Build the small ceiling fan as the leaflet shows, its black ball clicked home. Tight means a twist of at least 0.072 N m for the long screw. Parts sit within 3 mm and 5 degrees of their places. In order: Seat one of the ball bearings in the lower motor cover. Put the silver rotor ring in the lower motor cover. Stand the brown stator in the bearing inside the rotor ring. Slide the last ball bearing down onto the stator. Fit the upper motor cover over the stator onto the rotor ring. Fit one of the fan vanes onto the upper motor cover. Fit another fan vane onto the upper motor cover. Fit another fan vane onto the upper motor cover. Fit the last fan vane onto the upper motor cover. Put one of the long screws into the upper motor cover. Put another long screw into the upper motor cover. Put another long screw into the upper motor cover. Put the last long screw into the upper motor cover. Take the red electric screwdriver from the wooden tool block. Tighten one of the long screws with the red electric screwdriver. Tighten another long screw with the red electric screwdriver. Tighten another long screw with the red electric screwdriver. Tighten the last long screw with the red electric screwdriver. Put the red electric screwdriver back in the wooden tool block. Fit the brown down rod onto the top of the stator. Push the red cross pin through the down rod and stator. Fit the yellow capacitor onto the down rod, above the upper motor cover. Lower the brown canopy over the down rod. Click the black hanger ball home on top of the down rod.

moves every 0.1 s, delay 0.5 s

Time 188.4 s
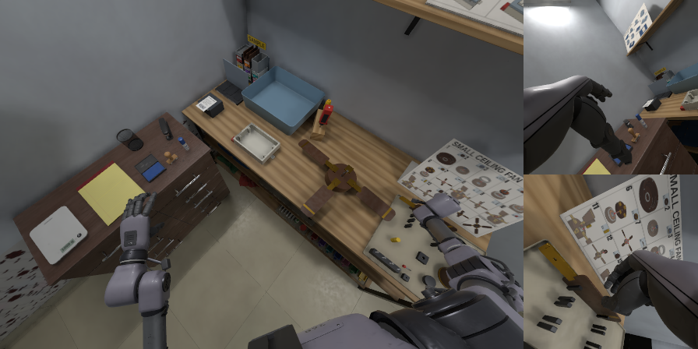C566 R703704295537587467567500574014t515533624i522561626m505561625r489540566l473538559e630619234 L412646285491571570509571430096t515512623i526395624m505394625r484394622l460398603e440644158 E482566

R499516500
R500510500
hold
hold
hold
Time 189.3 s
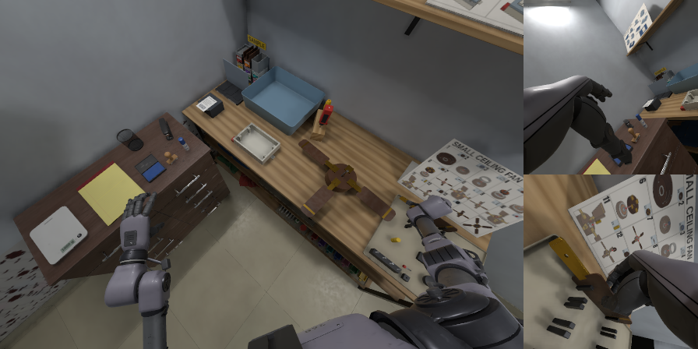C566 R703711295537587467567500574014t515533624i522561626m505561625r489540566l473538559e622626241 L412646285491571570509571430096t515512623i526395624m505394625r484394622l460398603e440645158 E482566

Rt500504500i499494500m500494500
Rt500504500
Rt500504500i500498499m500499499
Rt501507498i499493498m500496498
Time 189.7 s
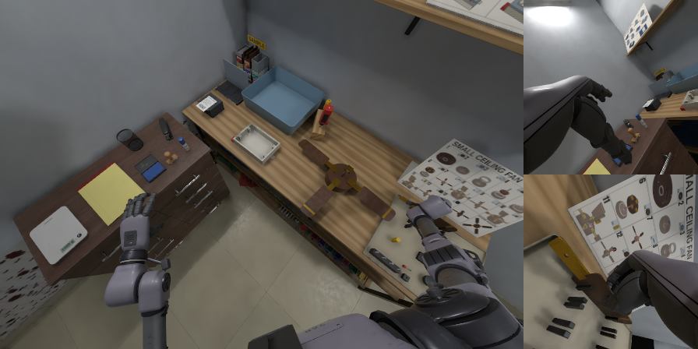C566 R703711295537587467567499574009t515535624i521558626m505558626r489540566l473538559e622626241 L412646285491571570509571430096t515512623i526395624m505394625r484394622l460398603e440644158 E482566

Rt503522490i499486494m500488493r500500498l500500498
Rt505533482i498478490m500482489r500500497
Rt506537478i498477488m500481488l500500497
R500498499t506536479m500481488r500500497
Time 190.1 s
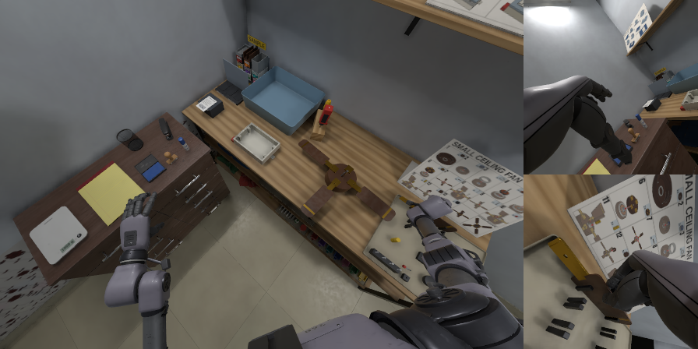C566 R703711295537587467567499574001t515538625i521553626m505553626r489540566l473538559e622626241 L412646285491571570509571430096t515512623i526395624m505394625r484394622l460398603e440644158 E482566

R500488500i498477489m500481489r500500497l500500498
R500476500l500500498
R499467500498499500500r500500497l500500498
R495464502496497500500
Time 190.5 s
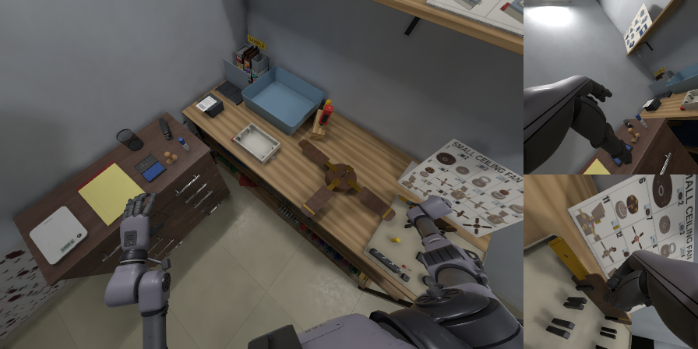C566 R703711295537587467567499574000t515540624i521552626m505552625r489540564l473538557e622626241 L412646285491571570509571430096t515512623i526395624m505394625r484394622l460398603e440644158 E482566

R488471506492494499500r500501497l500501498
R482481508487492498500
R479486510485491498500
R480488510485490498500t506535480i498476488r500501498l500501498
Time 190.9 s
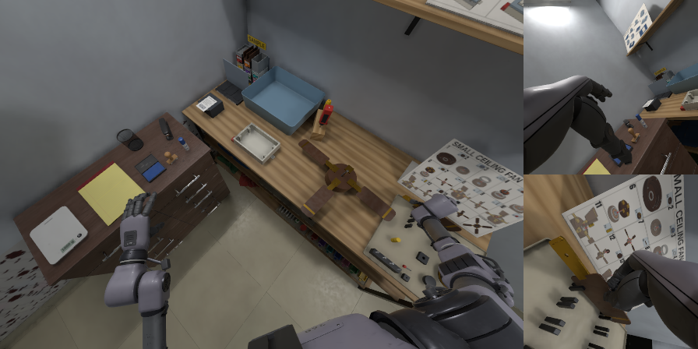C566 R703704295538587467567499574000t515541624i521552626m505552625r489540561l473538555e627622235 L412646285491571570509571430096t515512623i526395624m505394625r484394622l460398603e440644158 E482566

R481488510485490498500
R480489510484490498500
R480489510485490498500
R480489509485490498500
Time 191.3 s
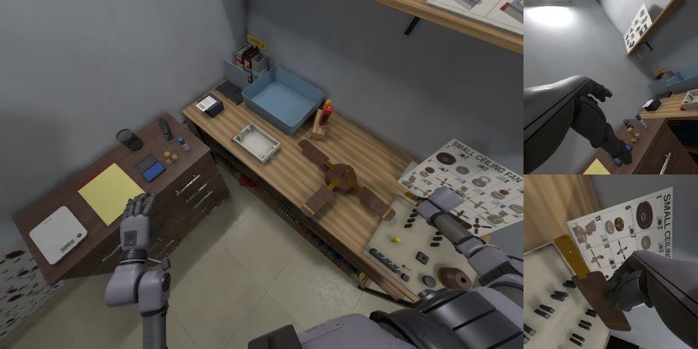C566 R697693297543580459559509580000t515541623i521552626m505552625r488541557l473539553e637609231 L411646285491571570509571430096t515512623i526395624m505394625r484394622l460398603e440644158 E482566

R481489508485491498500
R480490509485491498500
R480490509485490497500
R481490508486491497500
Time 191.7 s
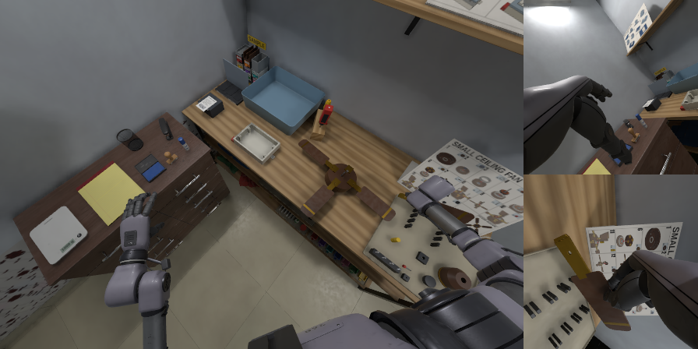C566 R689688301553568450547526584000t515541623i521552626m505552625r488542556l472540551e637608233 L412646285491571570509571430096t515512623i526395624m505394625r484394622l460398603e440644158 E482566

R486492506489493498500
R490494504493495499500
R495497502496497499500
hold
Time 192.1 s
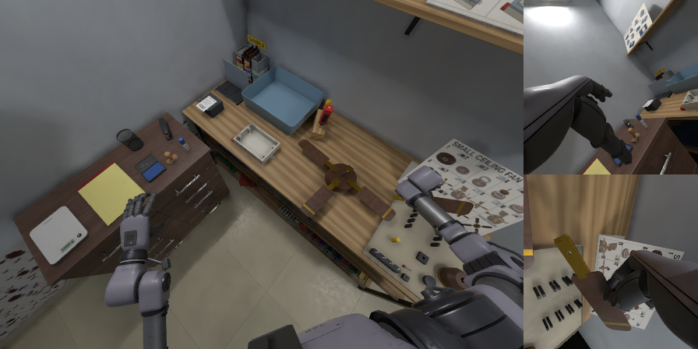C566 R681682305562555444536543583000t515541623i521552626m505552625r488542556l472540551e634612236 L412646285491571570509571430096t515512623i526395624m505394625r484394622l460398603e440645158 E482566

hold
hold
hold
hold
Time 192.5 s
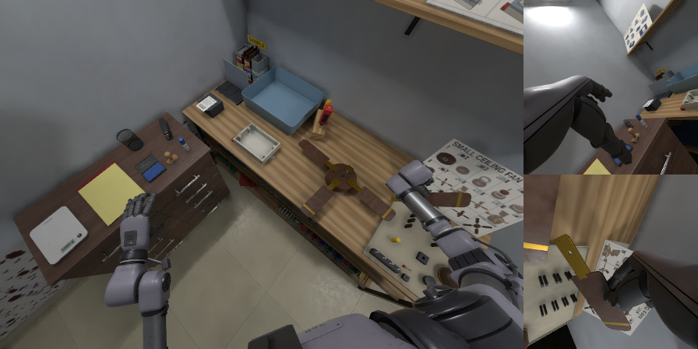C566 R675679307569545444529554579000t515541623i521552626m505552625r488542556l472540551e631617238 L412646285491571570509571430096t515512623i526395624m505394625r484394622l460398603e440645158 E482566

B503499500
B512497500
B524495501
B537492501
B548490501
B555488501
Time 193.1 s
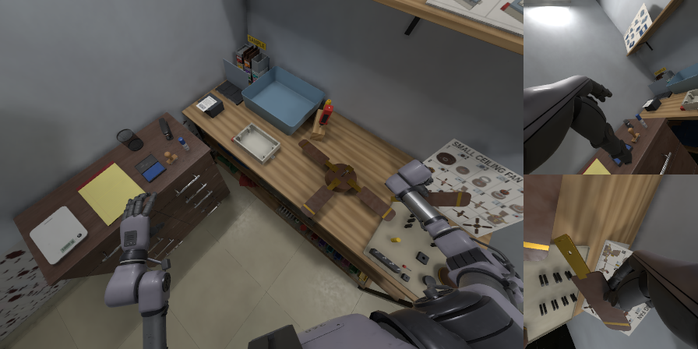C566 R675679307570545444529554579000t515541623i521552626m505552625r488542556l472540551e630618239 L412646285491571570509571430096t515512623i526395624m505394625r484394622l460398603e440644158 E482566

B561487501
B563487501
B561487501
B557488501
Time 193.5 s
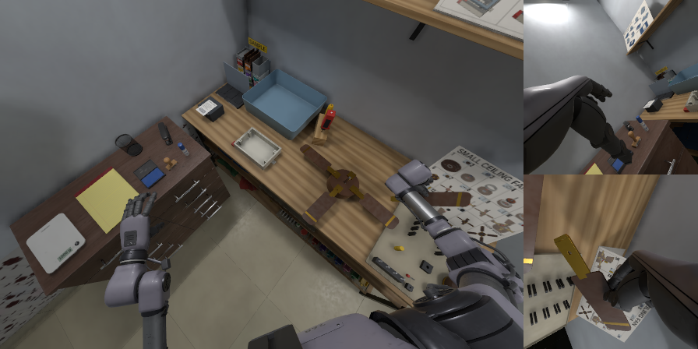C566 R672682313570545445528554579000t515541623i521552626m505552625r488542556l472540551e628621242 L408649288490571570510571430096t515512623i526395624m505394625r484394622l460398603e438648159 E482566

B550490501
B541492501
B528494501
B516496500
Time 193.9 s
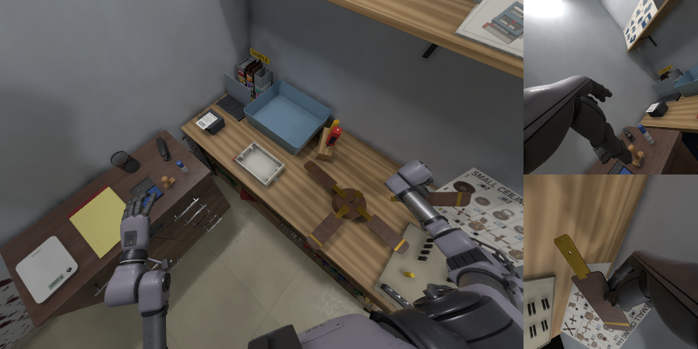C566 R675682311570545445527554579000t515541623i521552626m505552625r488542556l472540551e631621238 L411650285490571570510571430096t515512623i526395624m505394625r484394622l460398603e442648154 E482566

hold
hold
hold
hold
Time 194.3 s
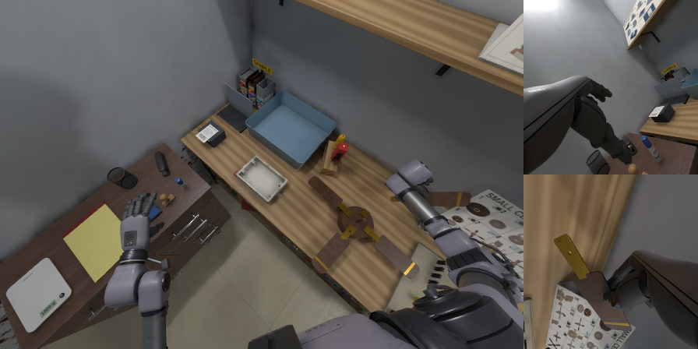C566 R675679308570545445528554579000t515541623i521552626m505552625r488542556l472540551e630618237 L411646284490571570510571430096t515512623i526395624m505394625r484394622l460398603e441645155 E482566

hold
hold
hold
R496500502497498499500
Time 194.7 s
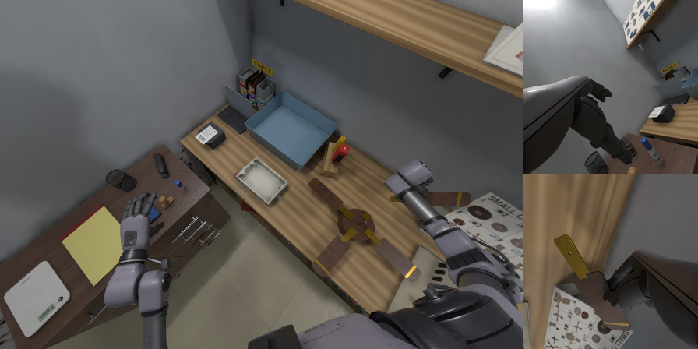C566 R675678306570545445528554579000t515541623i521552626m505552625r488542556l472540551e630617238 L411645281490571570510571430096t515512623i526395624m505394625r484394622l460398603e441644155 E482566

R491501504493495499500
R485501505490493498500
R482501506487492498500
R480502507486491498500
R480502508485490497500
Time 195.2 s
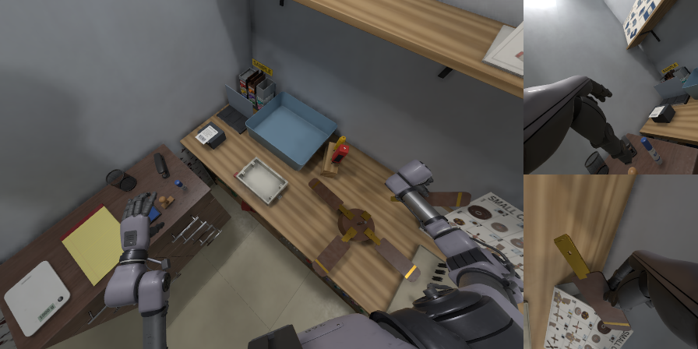C566 R675678307570545445528554579000t515541623i521552626m505552625r488542556l472540551e630617238 L411645281490571570510571430096t515512623i526395624m505394625r484394622l460398603e441644155 E482566

R480502507485490497500
R480501507485490497500
R480501507485490497500
R480502507485490498500
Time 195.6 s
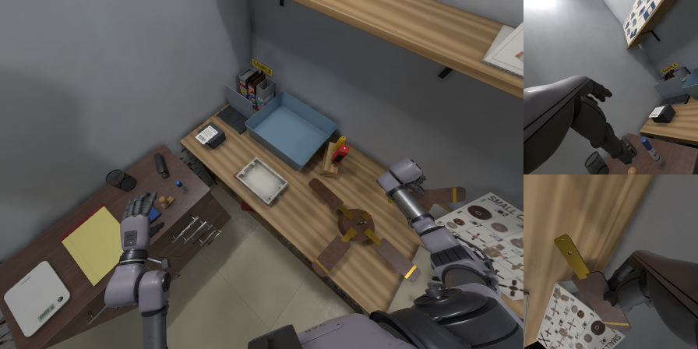C566 R670678309576536446522564573000t515541623i521552626m505552625r488542556l472540551e624624241 L411645281490571570510571430096t515512623i526395624m505394625r484394622l460398603e441644155 E482566

R481503507486490498500
R481506506486490497500
R481516506486491497500
R482528506486491497500
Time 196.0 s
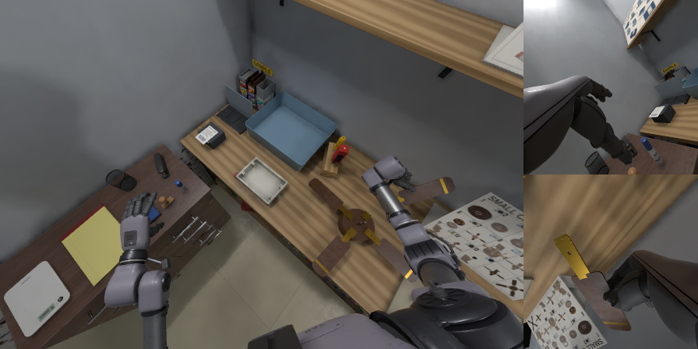C566 R661678312585521452514579560000t515541623i521552626m505552625r488542556l472540551e613632245 L411645281490571570510571430096t515512623i526395624m505394625r484394622l460398603e441644155 E482566

R486537504490493498500
R492541502494496499500
R497536501
R498527501
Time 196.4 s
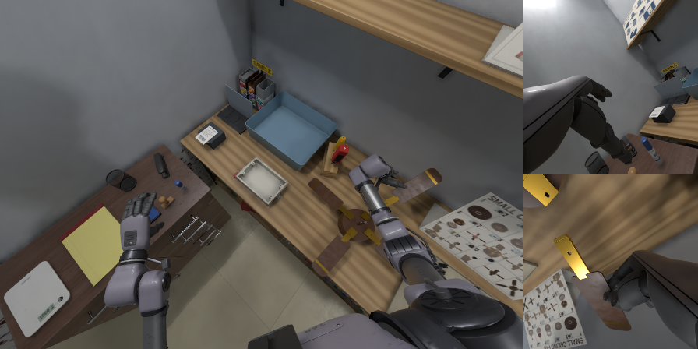C566 R653679316592509462509589544000t515541623i521552626m505552625r488542556l472540551e603638248 L411645281490571570510571430096t515512623i526395624m505394625r484394622l460398603e441644155 E482566

R500514500500499501500
hold
hold
R501500500501500500500
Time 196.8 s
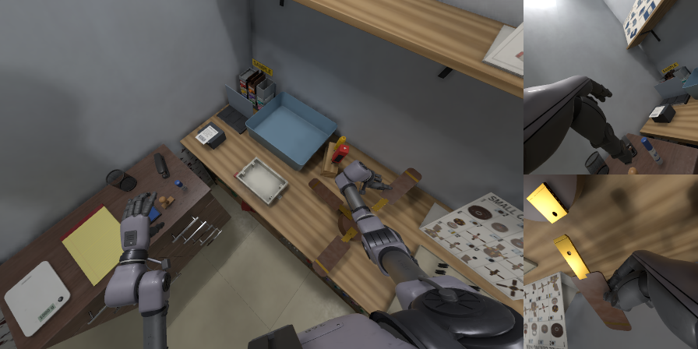C566 R647694318596500471509595530000t515541623i521552626m505552625r488542556l472540551e590641255 L411645281490571570510571430096t515512623i526395624m505394625r484394622l460398603e441644155 E482566

R500500500
hold
R499500499500500501500
R497500497500499504500
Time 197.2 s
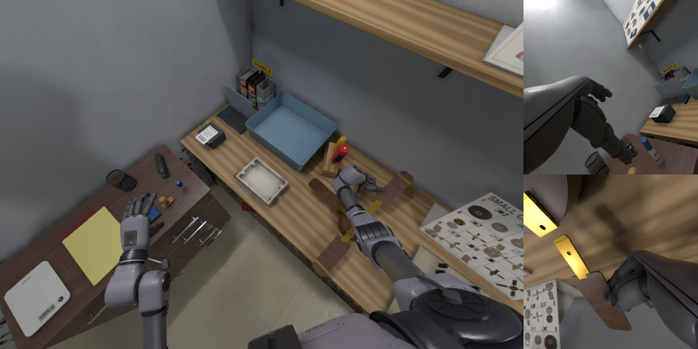C566 R647701318596500472508595529000t515541623i521552626m505552625r488542556l472540551e586641258 L411645281490571570510571430096t515512623i526395624m505394625r484394622l460398603e441644155 E482566

R494500495500497506500i498475487r500501500l500501500
R495500495500498505500
R497500496
R498500499500500500500
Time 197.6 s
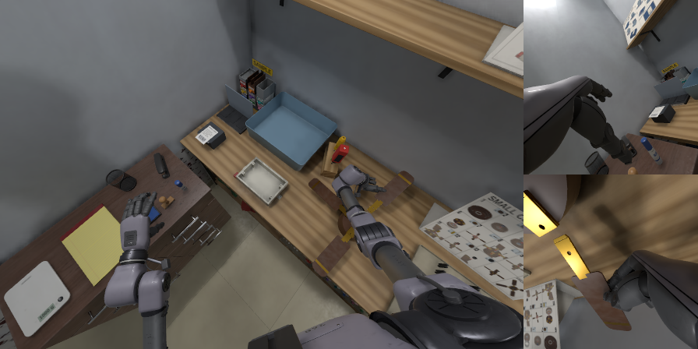C566 R647701318596501472508595530000t515541623i521552626m505552625r488542556l472540551e586641258 L411645281490571570510571430096t515512623i526395624m505394625r484394622l460398603e441644155 E482566

R499500499
hold
R500499500
R500500501499500501500
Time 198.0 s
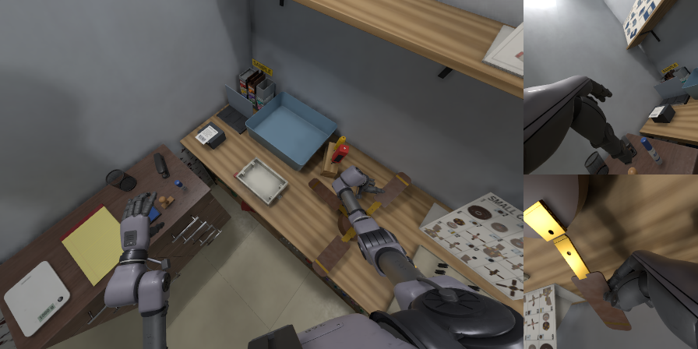C566 R645701316596507474501595530000t515541623i521552626m505552625r488543556l472540551e589643253 L411645281490571570510571430096t515512623i526395624m505394625r484394622l460398603e441644155 E482566

R500502501497500503500
R502505501495500506500
R502508502493500508500
R502510502492500508500
